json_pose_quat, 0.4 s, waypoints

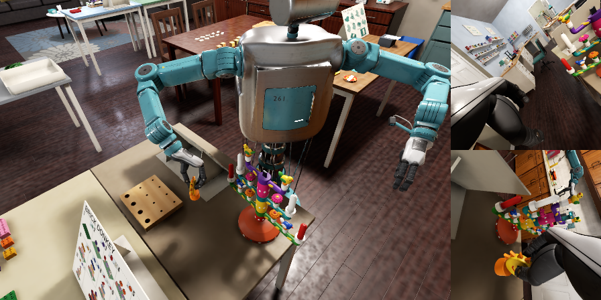R 384 -392 956, 42 -6 -90, 14 99 0, 9, tips 15 34 124, 21 57 125, 4 58 125. L 499 249 1031, 22 -16 -96, -79 55 -27, 59, tips 15 -10 124, 22 -84 125, 4 -84 125. Base. Camera 959 -301 1628, -74 4 -67, 8 100 -3
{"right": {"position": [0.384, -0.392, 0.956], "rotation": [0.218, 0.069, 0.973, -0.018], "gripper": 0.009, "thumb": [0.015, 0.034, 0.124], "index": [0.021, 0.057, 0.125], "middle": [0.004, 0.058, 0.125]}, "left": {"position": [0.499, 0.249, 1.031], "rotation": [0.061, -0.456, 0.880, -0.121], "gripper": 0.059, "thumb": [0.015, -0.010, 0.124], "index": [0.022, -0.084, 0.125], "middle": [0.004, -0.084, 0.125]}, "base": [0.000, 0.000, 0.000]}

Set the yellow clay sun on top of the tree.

{"right": {"position": [0.402, -0.294, 1.086], "rotation": [0.215, -0.089, 0.972, 0.018], "gripper": 0.000, "thumb": [0.017, 0.052, 0.117], "index": [0.020, 0.045, 0.121], "middle": [0.005, 0.052, 0.122]}, "left": {"position": [0.499, 0.249, 1.032], "index": [0.022, -0.083, 0.125]}}
